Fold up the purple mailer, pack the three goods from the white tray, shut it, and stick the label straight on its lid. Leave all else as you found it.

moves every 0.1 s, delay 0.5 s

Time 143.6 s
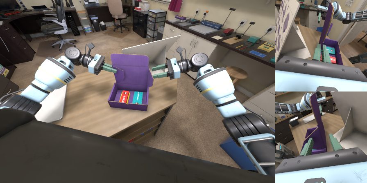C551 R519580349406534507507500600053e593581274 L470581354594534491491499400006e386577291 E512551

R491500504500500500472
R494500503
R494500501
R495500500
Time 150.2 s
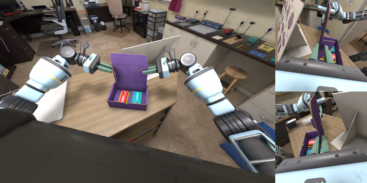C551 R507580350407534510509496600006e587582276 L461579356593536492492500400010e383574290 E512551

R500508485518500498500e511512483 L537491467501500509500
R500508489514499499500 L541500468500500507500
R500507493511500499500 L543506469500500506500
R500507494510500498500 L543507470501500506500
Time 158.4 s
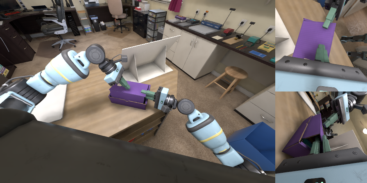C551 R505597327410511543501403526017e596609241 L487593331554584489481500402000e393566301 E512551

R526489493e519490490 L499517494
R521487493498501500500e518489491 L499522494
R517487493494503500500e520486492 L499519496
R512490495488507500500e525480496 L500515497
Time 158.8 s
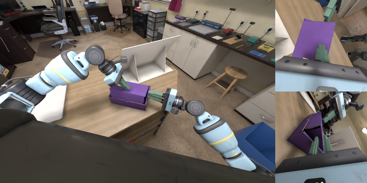C551 R518597325410511543501403526017e603607235 L487593331554584490481500402000e392567300 E512551

R507495496483510500500e525476500 L500511498
R505496496481512500500e522476503 L500509499
R504496496479512500500 L500508499
R503497495478512500500 L500507500
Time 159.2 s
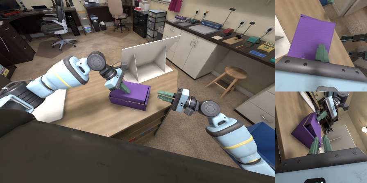C551 R528592322411513545501404530017e612602231 L487601329554584490481500402000e391570298 E512551

R504496494477514500500 L500501500
R504495493475515500500 L500496500
R504494492474516500500 L499484501
R504494491474516500500 L496474504
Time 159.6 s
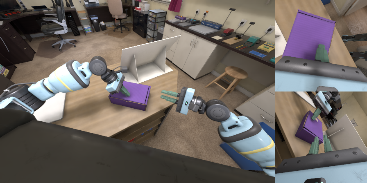C551 R530590320420526553508416553017e621593232 L486605328553584489481500402000e390571297 E512551

R503495490473516500500 L487472514500500502500
R503495490473515500500 L477478525501500505500
R503495489473515500500 L470481533501500506500
R503494489474515500500 L468482535501500506500
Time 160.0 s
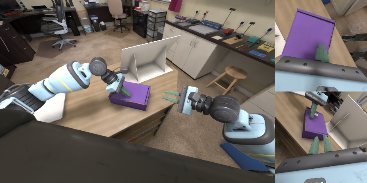C551 R532588317432546557522439576017e620592236 L486603328554584489481500402000e390571298 E512551

R502494488474515500500 L468483536501500506500
R502494488474515500500 L469483535502500506500e503482507
R502496493483510499500e490494518 L480490522501500504500
L492496508
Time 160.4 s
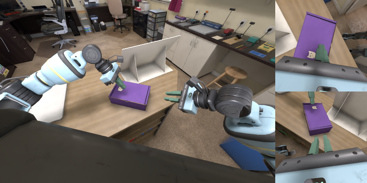C551 R534585312445567549541471586017e617589247 L478592337549587490481500402000e390564300 E512551

R500501499
R500500500500500500500
R500500500
hold
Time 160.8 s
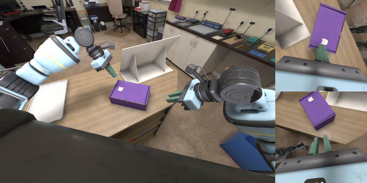C551 R535583308453581535558499581017e613584256 L466586351542590492481500402000e391558302 E512551

hold
B501497503
B502494508
B503490513
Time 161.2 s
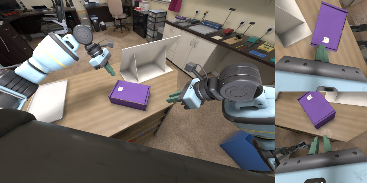C551 R535583308454582534559500581017e612584257 L465586351542590492481500402000e391558302 E512551

B504486517
B505483522
B507480526
B508477529
B508475532
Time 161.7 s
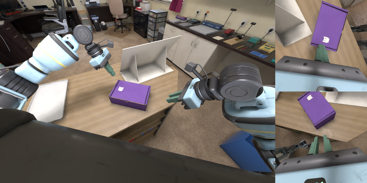C551 R535583308454582534559500581017e612584257 L465586351542590492481500402000e391558302 E512551

B509472536
B510469539
B511467542
B512466545
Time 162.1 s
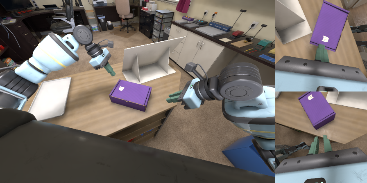C551 R535583308454582534559500581017e613584259 L465586351542590492481500402000e391558302 E512551

B513465546
B513463547
B513462549
B514461550
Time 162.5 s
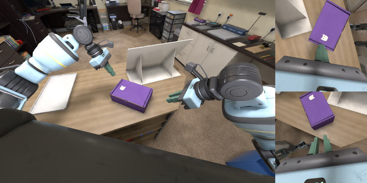C551 R535583308454582534559500581017e613584259 L465586351542590492481500402000e391558301 E512551

B514461550
B514461551
B513462551
B513462549
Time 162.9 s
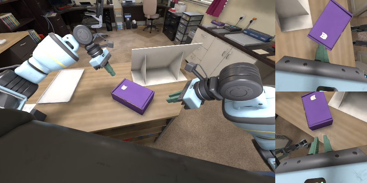C551 R535583308454582534559500581017e612584257 L465586351542590492481500402000e391558302 E512551

B513463547
B512465545
B511466543
B511468541
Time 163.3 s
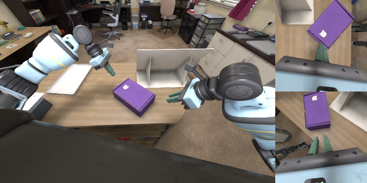C551 R535583308454582534559500581017e613584259 L465586351542590492481500402000e391558300 E512551

B510470539
B509473536
B508475532
B508478528
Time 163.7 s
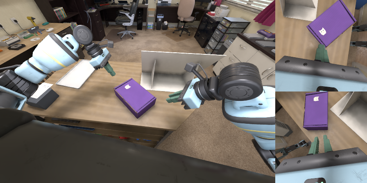C551 R535583308454582534559500581017e613584259 L465586351542590492481500402000e391558301 E512551

B506481524
B505484520
B504488516
L499500500 B503491512
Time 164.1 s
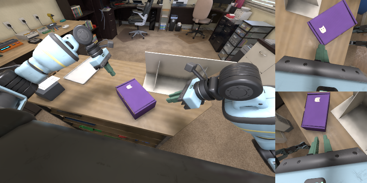C551 R535583308454582534559500581017e612584258 L465586351542590492481500402000e391558301 E512551

B502495507
hold
hold
hold
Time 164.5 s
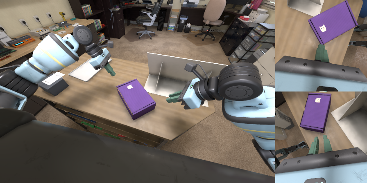C551 R535583308454582534559500581017e612584258 L465586351542590492481500402000e391558302 E512551

hold
hold
L477503510501484511500
L453504520503467521500
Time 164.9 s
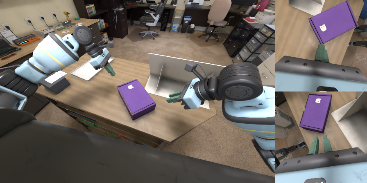C551 R535583308454582534559500581017e612584257 L465586351542590492481500402000e391558302 E512551

L441502523504460525500
L441500521505460526500
L441496522507460526500
L442493522509460525500
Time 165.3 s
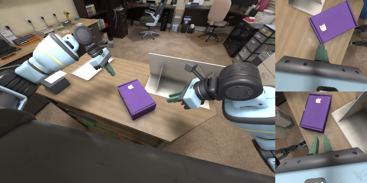C551 R535583308454582534559500581017e612584257 L465586351541591492483499401000e390557302 E512551

L442495521512460525500
L442499520515462525500e503493503
L443503519517463525500
L443505518518464525500
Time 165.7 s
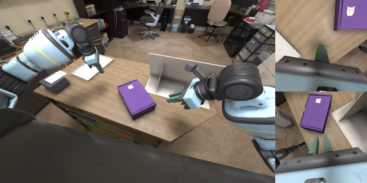C551 R535583308454582534559500581017e612584257 L443587359509599510532507405000e387553301 E512551

L444506518521466526500
L445504518524469527500
L446505516526471528500
L450508513526473527536
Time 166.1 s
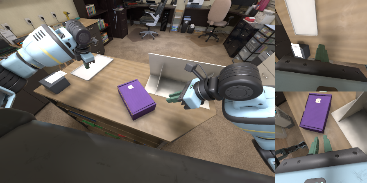C551 R535583308454582534559500581017e612584257 L415586369459589518572544446000e388549302 E512551

L458518508525479526500
L468526503521485523500
L482521501513492514500
hold
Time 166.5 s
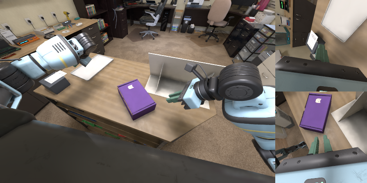C551 R535583308454582534559500581017e612584257 L394587375425565514565576494000e392552304 E512551

L500501500
L500501499500500500500
hold
L499503500e500497501
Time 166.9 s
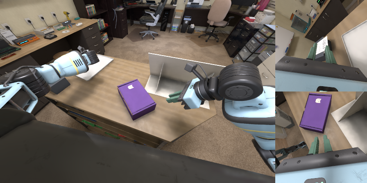C551 R535583308454582534559500581017e612584257 L375595379404527502525587542036e403562308 E512551

L493515500500501500500
L485525500500502500500
L479523500
L477513501500501500487
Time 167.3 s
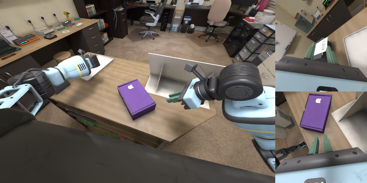C551 R535583308454582534559500581017e612584257 L374596379403525502523587544036e403562308 E512551

L483504501
L491500500500501500478
L497497500
L499496500500500500491
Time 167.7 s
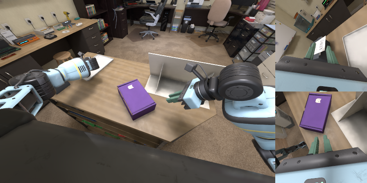C551 R535583308454582534559500581017e612584257 L370603379403525503524587544036e402565307 E512551

hold
L500501501500500499500
hold
hold
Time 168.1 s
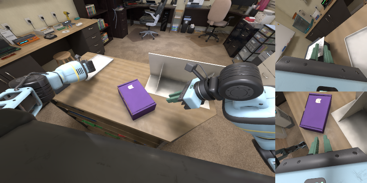C551 R535583308454582534559500581017e612584257 L364605379403525504524587544008e401565306 E512551

hold
L497495497
L495484492
L493474489
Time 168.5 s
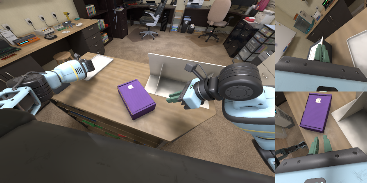C551 R534583308454582534559500581017e612585257 L364602379403524503523587544001e400564307 E512551

L491472486
L493473487
L495474490
L500474494500503500500e484484491
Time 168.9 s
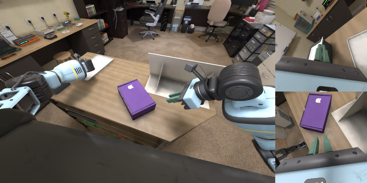C551 R535583308454582534559500581017e612584257 L364602378403524504523587543000e399563306 E512551

L507475499500508500500
L525484510500519500500
L544494521500530500500
L553499525500535501500
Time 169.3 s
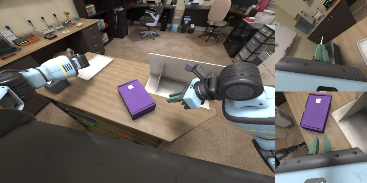C551 R535583308454582534559500581017e612584257 L361589373403525504524587544000e387557300 E512551

L555499525500535501500
L556500524500536500500e491496492
L557500521500537500500e490495491
L556500517500536500500e489495490
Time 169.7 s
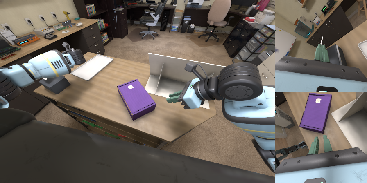C551 R535583308454582534559500581017e612584257 L368581375406526524533586538000e381552296 E512551

L557501514500537500500e489497489
L555501510501537500500e489498488
L555501506501538500500e488496487
L554501502500537500500
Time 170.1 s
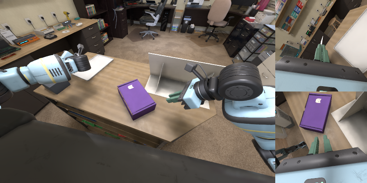C551 R535583308454582534559500581017e612584257 L392581385431525568547587516000e377551292 E512551

L553501497500537500500
L552501492500537500500
L549502487500537500500
L547502483500537500500
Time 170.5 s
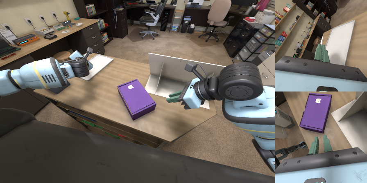C551 R535583308454582534559500581017e612584257 L415581391475525594549587490000e373550288 E512551

L545503478500538500500
L543502473500538500500
L541503469500537500500
L539502465500537500500e509500511
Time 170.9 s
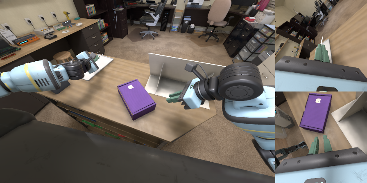C551 R535583308454582534559500581017e612584257 L438581388526525593537587466000e370549284 E512551

L538503461500537500500e512503514
L535505457500537500500e515503517
L533504455500537500500
L531504452500537501500
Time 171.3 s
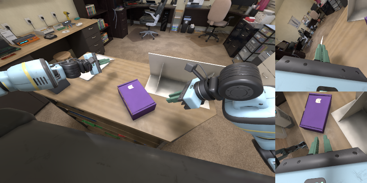C551 R535583308454582534559500581017e612584257 L457582378571525566514587452000e371547286 E512551

L529504450500537501500
L527504448500537500500
L524505450500536500500
L520508458500530500500
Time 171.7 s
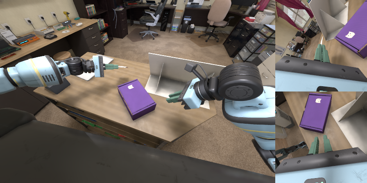C551 R535583308454582534559500581017e612584257 L473583361595525520488587452000e376548292 E512551

L515510469500522500500
L507507483499512500500
hold
hold
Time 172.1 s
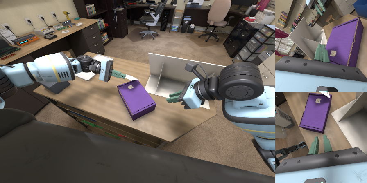C551 R535582308454582534559500581017e612584257 L484584342594525475467587463000e384549299 E512551

hold
R491506506496505496497 L499500505500501500500
R482512512491509493494 L498502509501502500500
R477515515489511491500e475485532 L497508507500502500500e508500504
